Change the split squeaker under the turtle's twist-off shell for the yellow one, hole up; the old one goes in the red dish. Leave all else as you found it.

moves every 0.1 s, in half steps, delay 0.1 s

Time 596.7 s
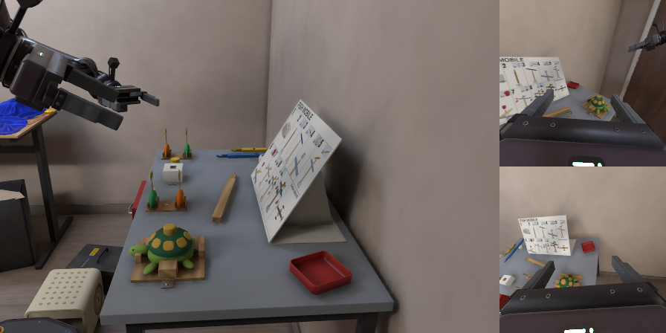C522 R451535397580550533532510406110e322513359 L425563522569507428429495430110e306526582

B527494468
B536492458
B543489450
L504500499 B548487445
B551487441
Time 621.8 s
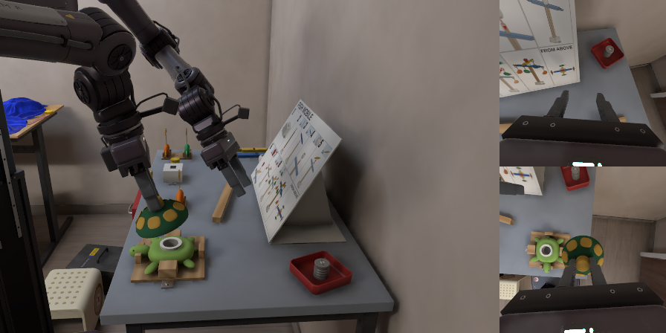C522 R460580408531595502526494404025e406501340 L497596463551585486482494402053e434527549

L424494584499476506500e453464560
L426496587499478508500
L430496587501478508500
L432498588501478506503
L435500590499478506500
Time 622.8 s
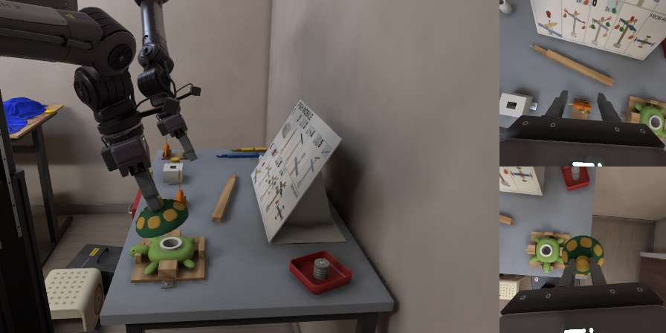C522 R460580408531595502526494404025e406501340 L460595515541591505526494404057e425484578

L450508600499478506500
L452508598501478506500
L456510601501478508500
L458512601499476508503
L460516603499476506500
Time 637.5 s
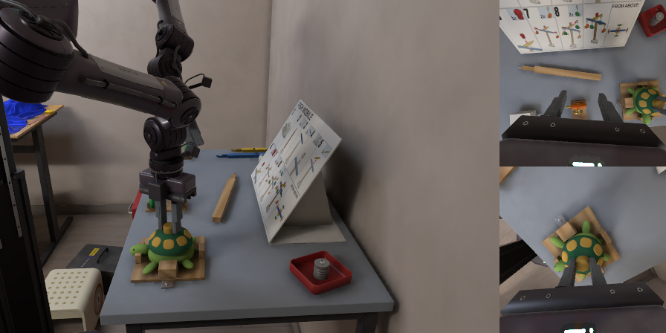C522 R458612441500600500581500441025e426518379 L467587502536593498493500400060e435486574

R498500498500604500500
R498502498500606500500
R498500500498606498500
R496500497498604498500
R498500498500604500500
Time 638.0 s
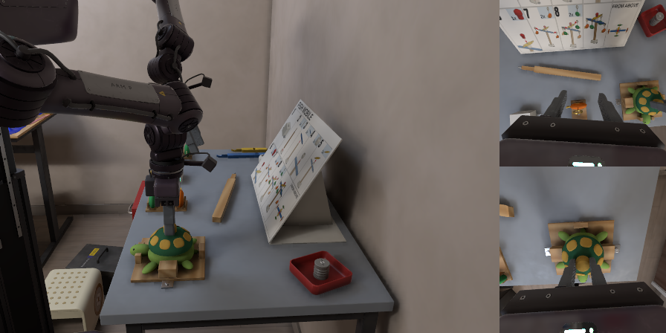C522 R459612441500600500494500400025e420526380 L467587502536593498493500400060e435486574

R498502498500604500500
R496500499498604500500e472530516
R496500499498606500500
R496500499500604500500
R496500499500604500500
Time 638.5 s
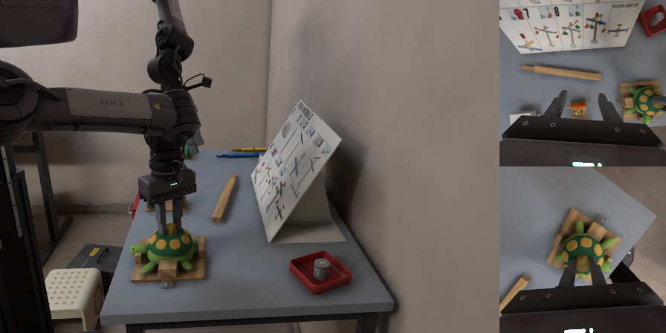C522 R459612441500600500412500452025e412533383 L467587502536593498493500400060e435486574

R496500501500604500500
R496500501502604502500
R496500501502604502500
R496500501502604502500
R496500501502604500500
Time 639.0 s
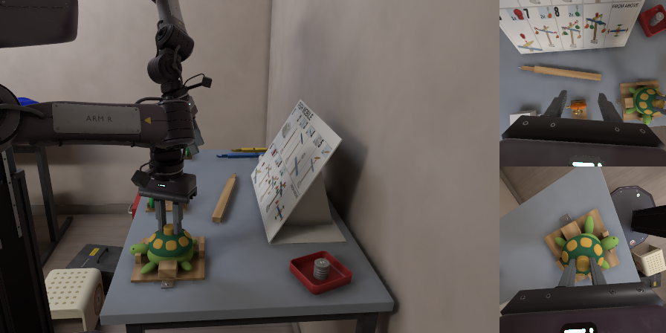C522 R459612441500600500408500538025e405538387 L467587502536593498493500400060e435486574

R495500503502604500500e452528540
R495500503502604500500
R495500503502606500500
R498500502502606500500
R498500502502604500500
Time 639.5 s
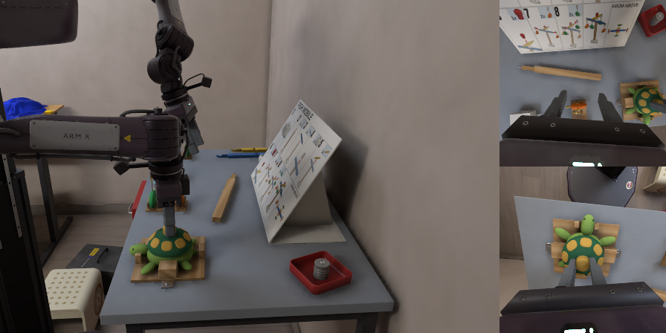C522 R459613441501600500483500599025e392545396 L467587502536593498493500400060e434486574

R498500502502604500500
R498500502502604500500
R498500502502604500500
R498500502502600500500
R498500502502584498500
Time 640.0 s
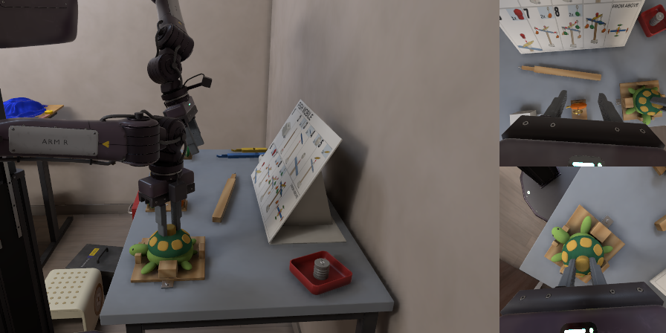C522 R459613441500600499573500568025e382547400 L467587502536593498493500400060e435486574

R499500504502562498500
R499500504500536498500
hold
hold
hold
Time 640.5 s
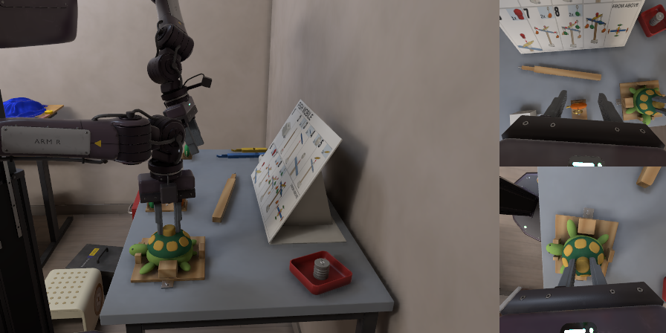C522 R458613441500600499596500530026e379548401 L467587502536593498493500400060e435486574

R500500500502506500529
hold
hold
hold
hold
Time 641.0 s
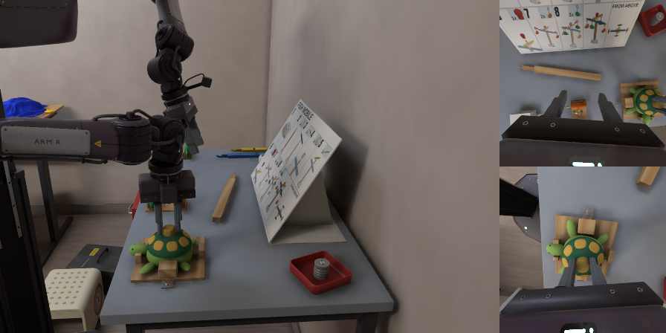C522 R458613441500600500596500529027e379548401 L467587502536593498493500400060e435486574

hold
hold
hold
R498496500
R498484500
R498470500500500498504
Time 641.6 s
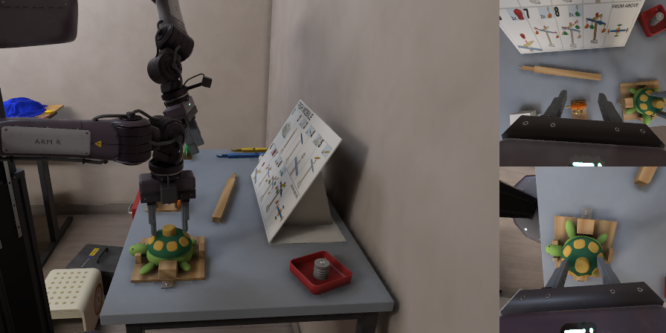C522 R458613441500600500596500527055e379548401 L467587502536593498493500400060e435486574

R490450497501500494500
R483432492506500489514
R470428486509500481500
R460430480511500475518
R458436480514498474500
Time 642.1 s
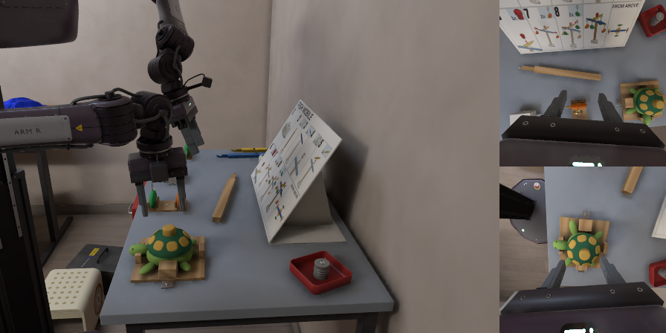C522 R455598440509600504596490526069e369549400 L467587502536593498493500400060e435486574

R464444483511498475503
R476460487508500483500
R485476492506500489500
R492488497
hold
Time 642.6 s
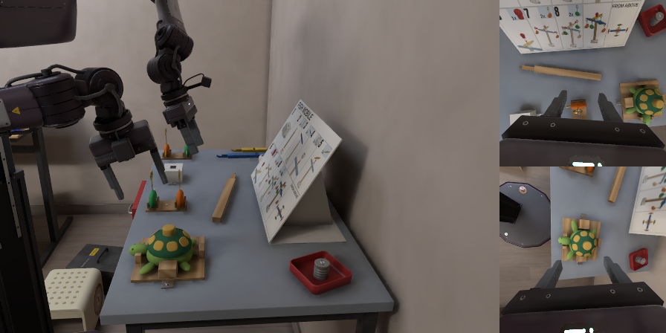C522 R447585436528595513592470525080e352546392 L467587502536593498493500400060e435486574

hold
hold
hold
hold
hold
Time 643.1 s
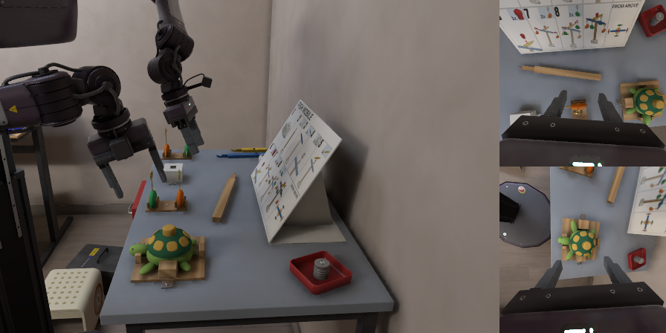C522 R447585436528595513592469525080e352546391 L467587502536593498493500400060e435486574

hold
hold
hold
hold
hold
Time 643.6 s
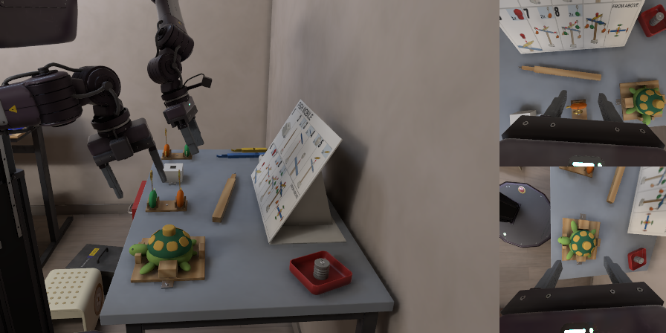C522 R447585436528595513592469525080e352546392 L467587502536593498493500400060e435486574

done
